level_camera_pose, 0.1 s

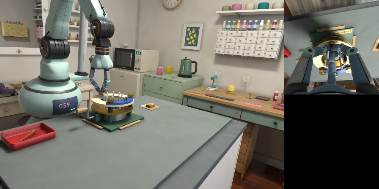R -164 204 844, 1 100 0, 97 -1 22, 10, tips 0 -13 147, 11 5 146, -11 7 146. Base. Camera 334, 2 25 97, 100 -7 0
R459551461501600500597499522010t500500500i500500500m500500500 B500500500

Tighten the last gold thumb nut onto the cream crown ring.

R459552461501600499596499473011i500502501m498499501
